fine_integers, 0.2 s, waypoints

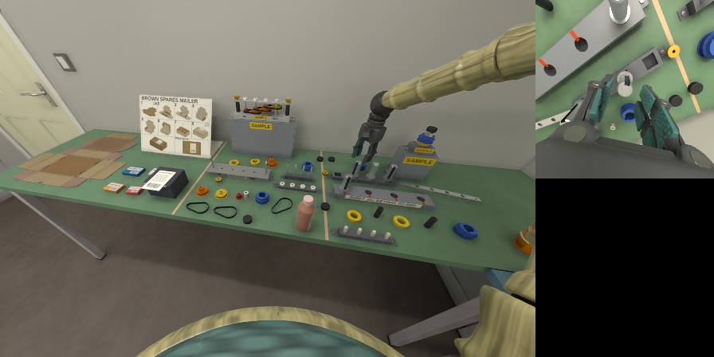R 796 -467 1007, 0 0 -100, 89 45 0, 44. Base. Camera 135 -5 1455, 76 -4 -65, -5 -100 0
79645,-46742,100688,16497,26686,30,4449,0,0,0

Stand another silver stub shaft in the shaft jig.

79632,-46781,98100,16498,26702,14,4450,3,0,0
